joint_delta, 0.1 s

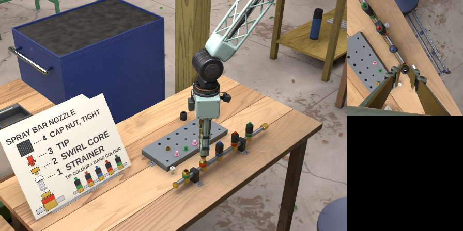R joints -18 51 94 0 36 -168, 831 256 138, 0 0 -100, -10 99 0, 29. Torso joints 249. Base. Camera 890 1667 1248, 3 -82 -57, -100 -4 0

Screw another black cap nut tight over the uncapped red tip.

R500508502500488501491 B500500500
